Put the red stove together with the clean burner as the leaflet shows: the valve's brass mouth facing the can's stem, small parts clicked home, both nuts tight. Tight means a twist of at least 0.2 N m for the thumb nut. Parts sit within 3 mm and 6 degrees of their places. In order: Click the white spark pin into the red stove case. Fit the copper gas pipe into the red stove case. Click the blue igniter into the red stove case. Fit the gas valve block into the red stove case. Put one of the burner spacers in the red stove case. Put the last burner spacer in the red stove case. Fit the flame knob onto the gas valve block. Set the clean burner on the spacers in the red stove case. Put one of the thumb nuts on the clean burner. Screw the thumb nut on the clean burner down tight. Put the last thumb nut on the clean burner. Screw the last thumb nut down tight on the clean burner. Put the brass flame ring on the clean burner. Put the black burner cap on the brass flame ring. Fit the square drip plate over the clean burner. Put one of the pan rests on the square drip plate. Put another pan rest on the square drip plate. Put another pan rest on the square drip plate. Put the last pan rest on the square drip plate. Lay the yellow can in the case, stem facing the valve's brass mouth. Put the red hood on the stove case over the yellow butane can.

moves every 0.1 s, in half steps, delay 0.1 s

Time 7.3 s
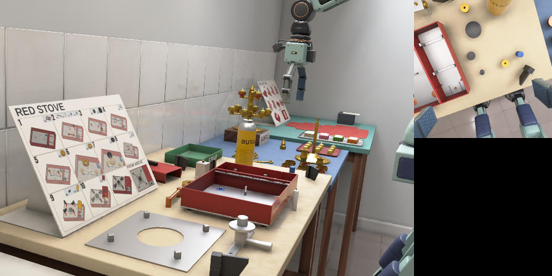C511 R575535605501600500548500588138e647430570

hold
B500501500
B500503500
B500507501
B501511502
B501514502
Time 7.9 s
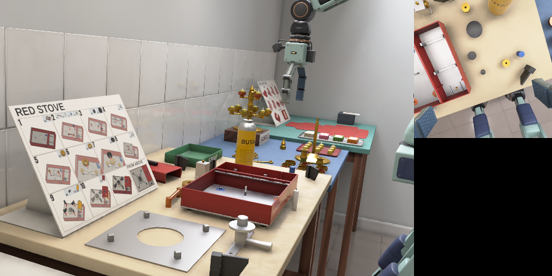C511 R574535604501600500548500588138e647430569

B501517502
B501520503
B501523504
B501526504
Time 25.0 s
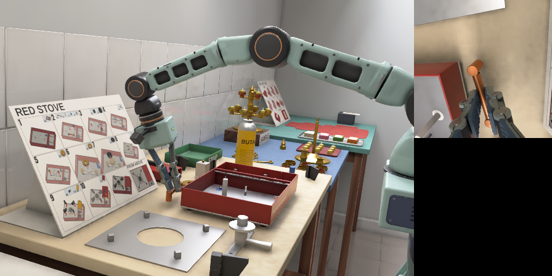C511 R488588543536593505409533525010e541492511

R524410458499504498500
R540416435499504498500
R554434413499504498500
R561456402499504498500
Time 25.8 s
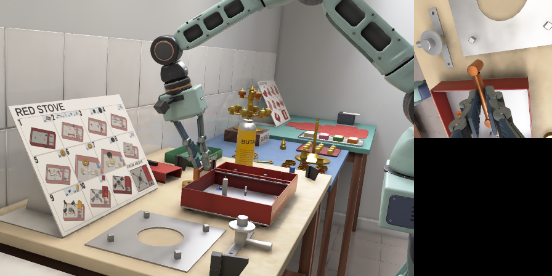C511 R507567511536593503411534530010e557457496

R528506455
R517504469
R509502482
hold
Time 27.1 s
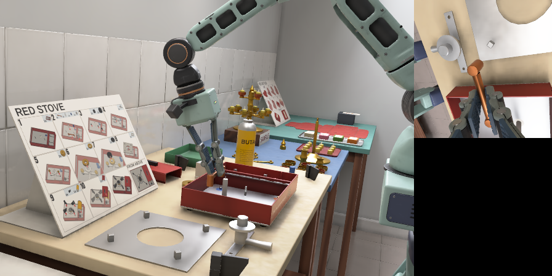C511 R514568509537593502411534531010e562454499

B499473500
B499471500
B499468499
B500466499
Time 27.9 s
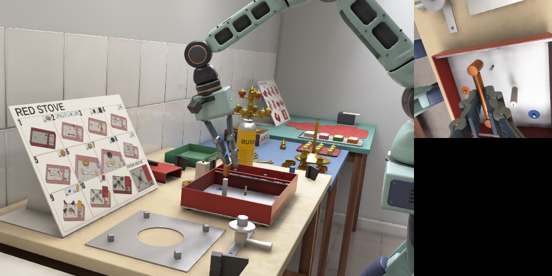C511 R525568533537593502412534532010e572454522

B500462499
B500463499
B500464499
B499465499
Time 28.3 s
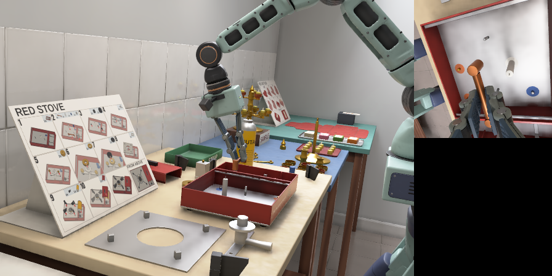C511 R531568549537593502412534532010e578454537

B499466500
B500469500
B500473500
B500476499
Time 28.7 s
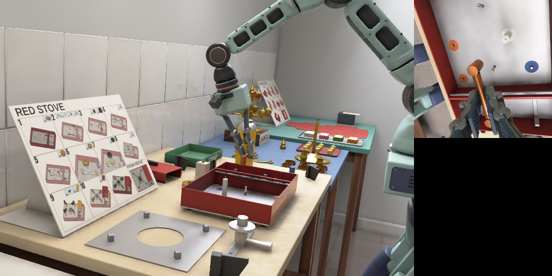C511 R538568564537593502412534532010e585454554

B499479499
B500482500
B500486500
B500490500
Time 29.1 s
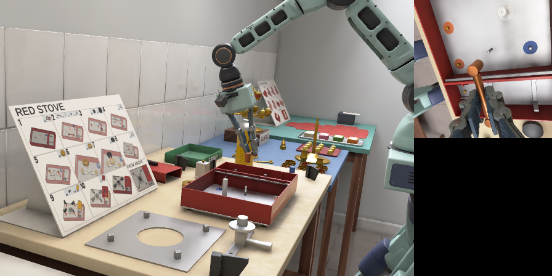C511 R541568571537593502412534532010e588454560

B500494500
hold
hold
hold
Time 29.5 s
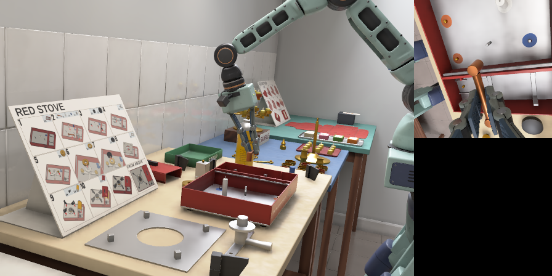C511 R542568574537593502412534532010e589454562

hold
hold
R508498485
R517496469
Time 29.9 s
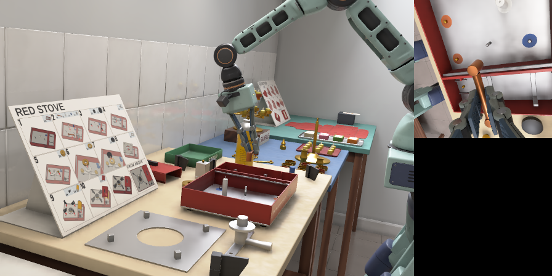C511 R542568574537593502412534532010e589454562

R528494451500502500500
R534496436
R542502423499504498500
R546510416
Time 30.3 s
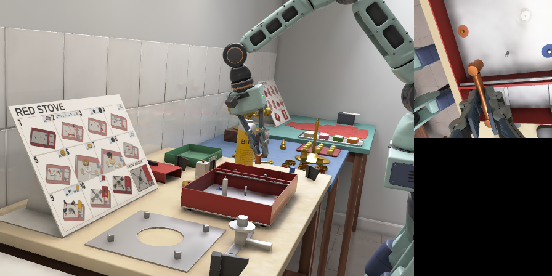C511 R550567559537593501412534534010e594449557

R541526426
R532540443500504500500
R521550462
R512550479
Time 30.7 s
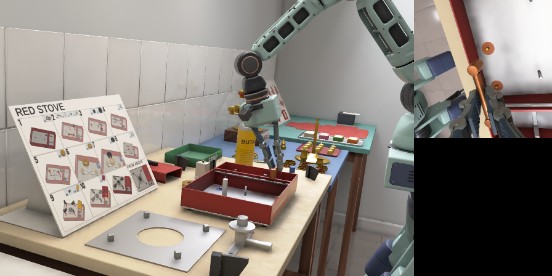C511 R557575547537593501413534536010e594448552

R504540492
R501528497500502500500
R500516500
hold
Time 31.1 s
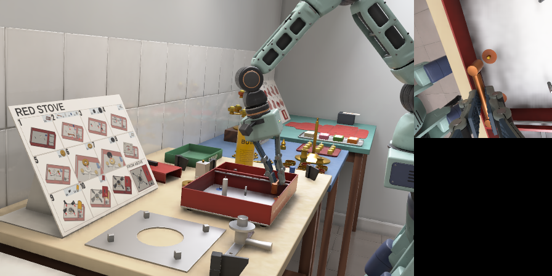C511 R558582545537593501414535536010e590451552

hold
hold
R499502503498500501500
R497504505
R497506505
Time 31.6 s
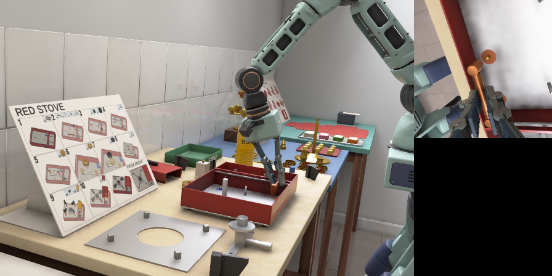C511 R558582546537593500413534536010e590452553

R497508503
R497518503
R499526503
R500524500
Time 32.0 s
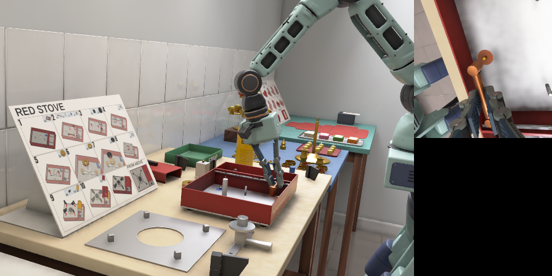C511 R557585547537593500413535536010e588454553

R499520498
hold
R500504500
hold
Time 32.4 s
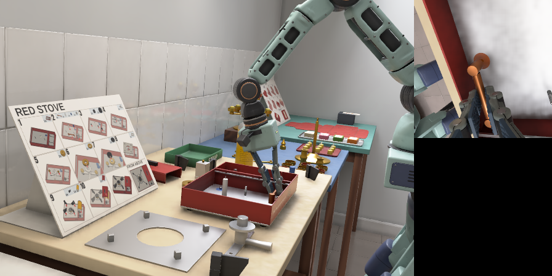C511 R557589547537593500413535536010e586455553

R502500499498500501500
hold
hold
hold
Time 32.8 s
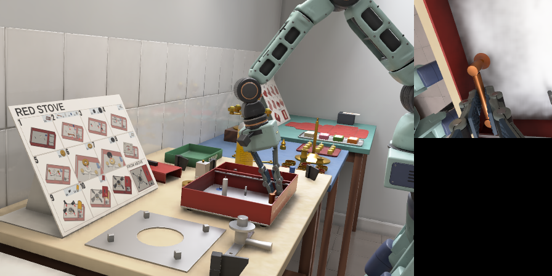C511 R557589546537593499413534536010e587455553

R500502500502500499500
R501504502
R500506500
R500508500
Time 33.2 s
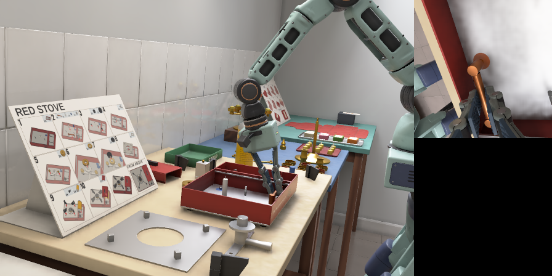C511 R557590547537593500413534536010e586456553

R500508500
R498508501
R500508500
R500510500
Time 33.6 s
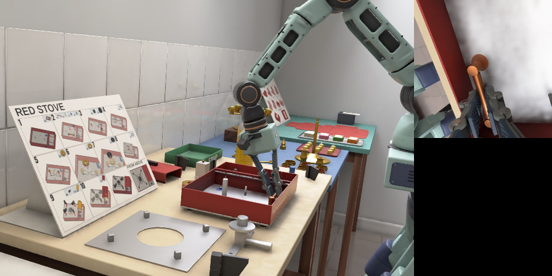C511 R557592547537593500413534536010e585457553

R500510500
R500510500
R500512500
R500516500
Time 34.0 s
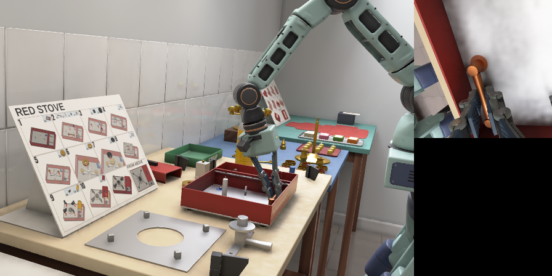C511 R557592547537593500413534536010e584458553

R500520500
R500524500
hold
hold
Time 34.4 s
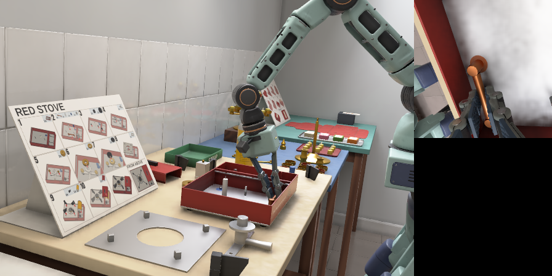C511 R557593547538593500414535536010e584458553

R500518500
R500512500
R500508500
R500502500
R500498500
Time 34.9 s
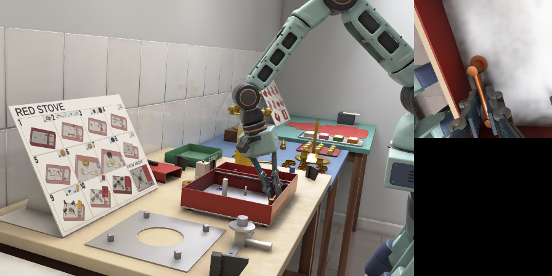C511 R557593547537593500414535536010e584458553

R500496500
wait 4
R500500500
hold
hold
hold
R500500500500500500510
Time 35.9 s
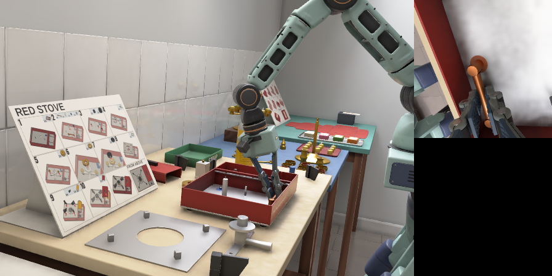C511 R557593547537593500413535536010e584458553

hold
hold
hold
R500498500
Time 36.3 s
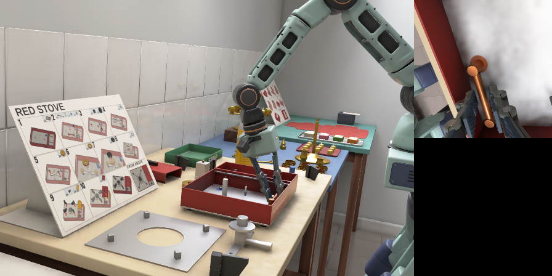C511 R557593547537593500413535536020e584458553

R494482500
R487462500500502500500
R483446507503512503500
R485434519508526504500
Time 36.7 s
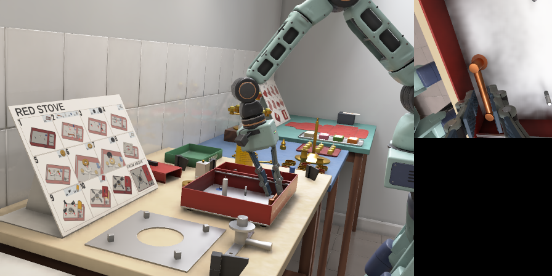C511 R556587547537593500414534538020e586456553

R502438550512542505500
R517452579516554505500
R529468596517560507500
R535480600517562507500
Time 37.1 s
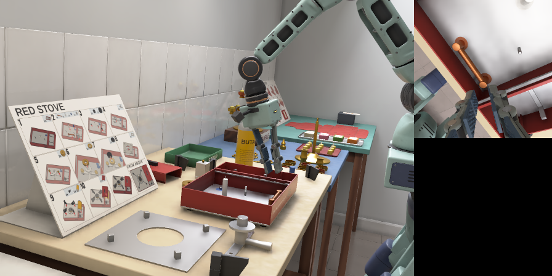C511 R558574562531595497434523572020e598446556

R540486603516562505500
R539490601514560504500
R539494601512562505500
R540498603513564506500
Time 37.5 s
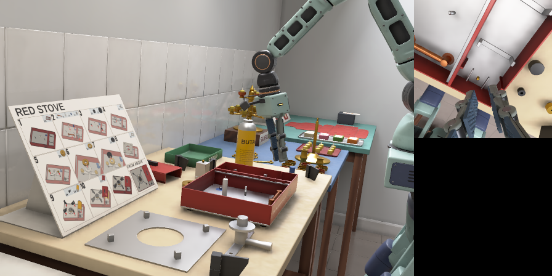C511 R566572584525597494475512596020e605442562

R542500602512562505500
R540500603511562503500
R539504601509562503500
R542508602509564503500
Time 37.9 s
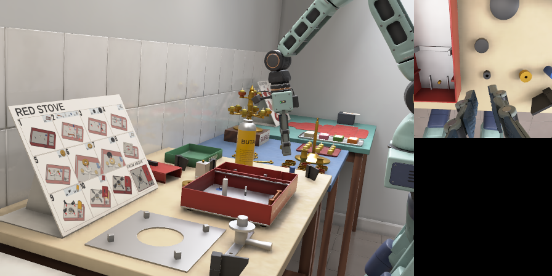C511 R575572606518598491522505597020e608442569

R542510602509564503500
R538514599507562502500e490520539
R535520589504556501500
R532526578504550501500
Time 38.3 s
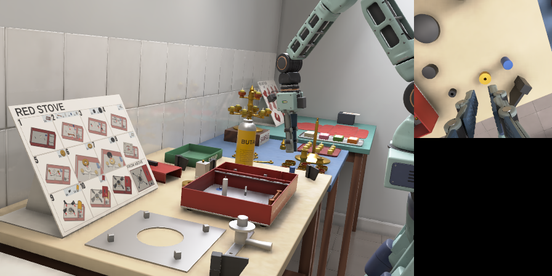C511 R583575625513599489560501580020e607444576

R525534559504544501500
R517538539503536501500
R509534522503526501500
R504526511503518501500
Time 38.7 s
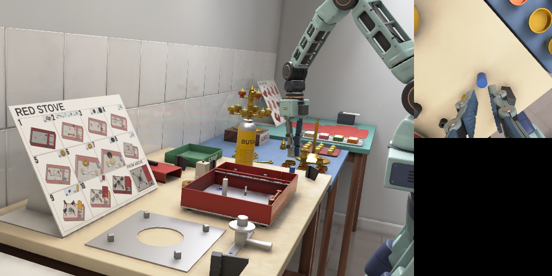C511 R588583637508599487582500557020e604452587

R501516502
hold
R500500500500500500500
R500500500
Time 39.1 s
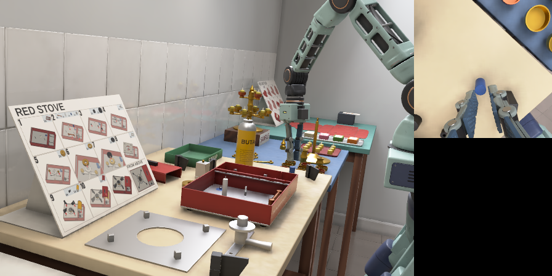C511 R588585637508599488585500553020e603453588

R500502500500500500516
R499506496
R498510494
R498514494
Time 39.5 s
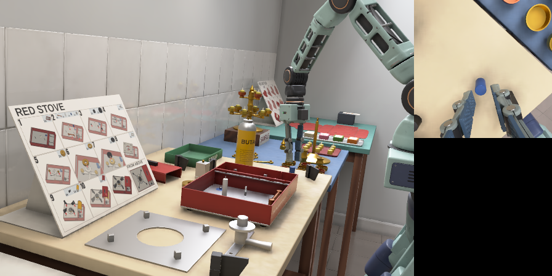C511 R588586637508599488585500553037e603453588

R498516494502500499500
R499524496
R497532499
R500532500
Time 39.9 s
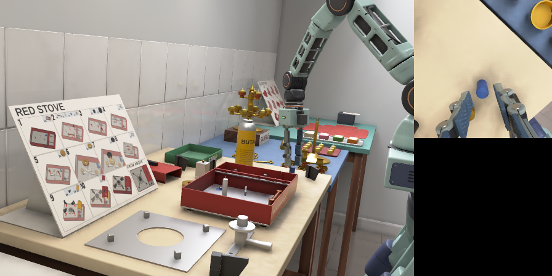C511 R588591636508599488585499553036e601456589

R500526500
R500514500
R500504500
hold
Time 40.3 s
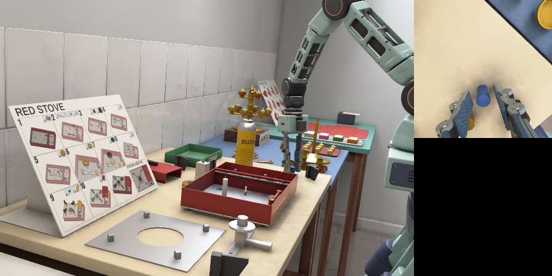C511 R588595636508599488585499553036e599458591

hold
R500500500501502502472
hold
R502500499500500500500
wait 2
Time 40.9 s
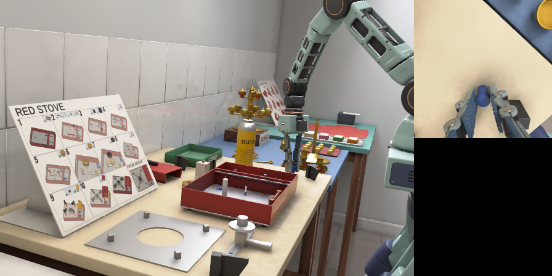C511 R588595636507599489585500553019e600457591

hold
R500498500
R500484500500498500500
R497464499500496500500
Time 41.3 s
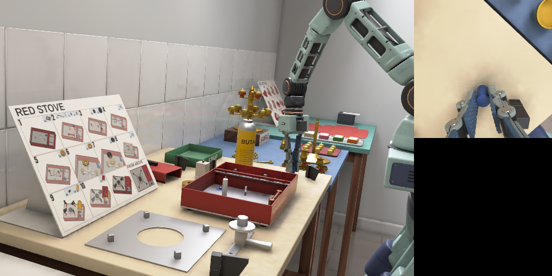C511 R588594636507599489585500553018e600456590

R491442490500490500500
R481428479500484500500
R459426459500478500500
R438432440500474500500
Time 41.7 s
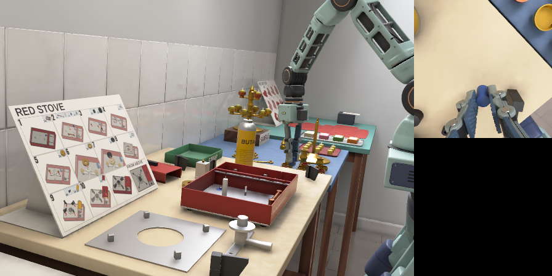C511 R585581633508599490580500560018e605448581

R425444424500472500500
R418460417500472500500
R415472414500472500500
R415480414500472500500
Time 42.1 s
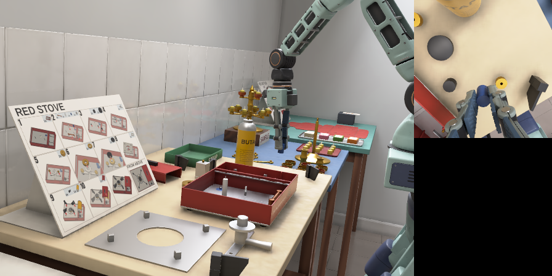C511 R568570616510599492565500576018e605444569

R415488412498472501500e474506458
R413494413498474501500
R413502413500474500500
R413508413500472500500
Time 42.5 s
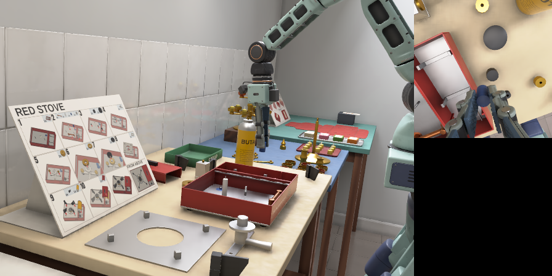C511 R549568597511599494548500588018e598446561

R417516413498472501500
R418524417498474501500
R428534427498476501500
R438544438498478501500
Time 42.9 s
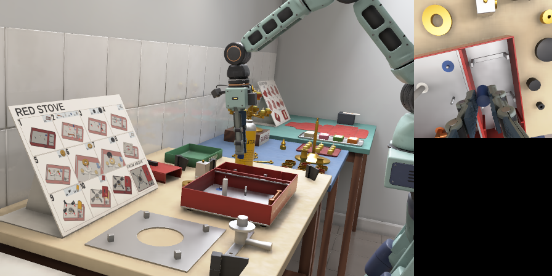C511 R533571581513599496531499595018e591452556

R454550456499480503500
R472550471501484502500
R485542486501490502500
R494534494498492501500
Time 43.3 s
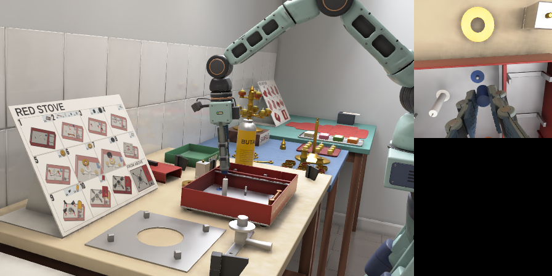C511 R522582570514599498516499599018e581462553

R497520499
hold
hold
hold
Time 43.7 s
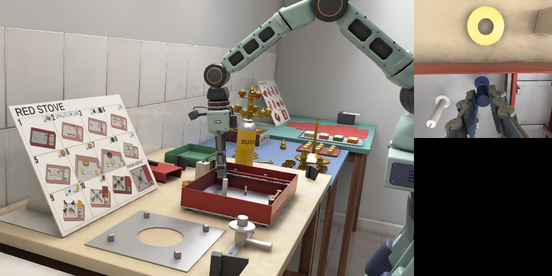C511 R522586570514599498513500599018e580463554

R500502500502500499500
R500506500503500501500
R498508501
R498508501
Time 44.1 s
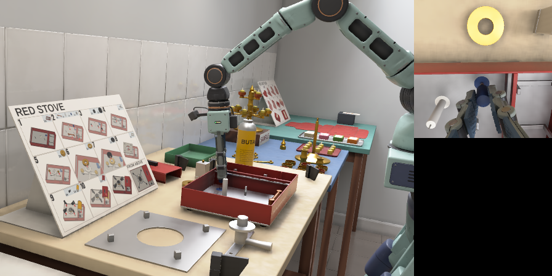C511 R522587570513599499513499599018e579464553

R498510501
R500510500
R500510500
R500510500
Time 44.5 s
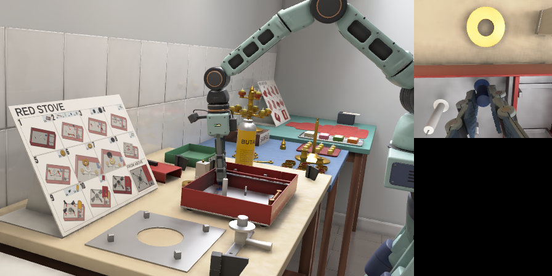C511 R521589570513599499513499599018e579464553

R500510500
R500508500
R500508500
R500512500
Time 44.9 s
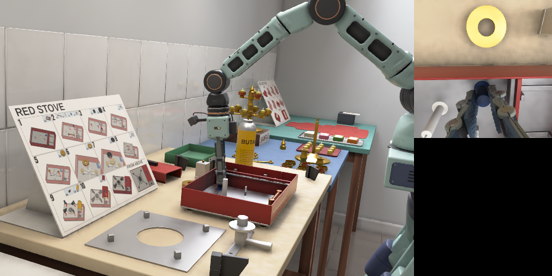C511 R521591570513599499513500599018e578466553

R500512500
R500510500
R500514500
R500518500
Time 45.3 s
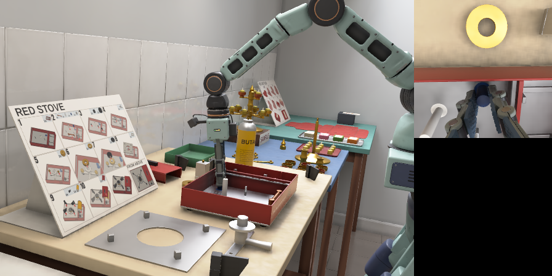C511 R521592570513599499513499599018e577466553

hold
hold
R500514500
R500508500
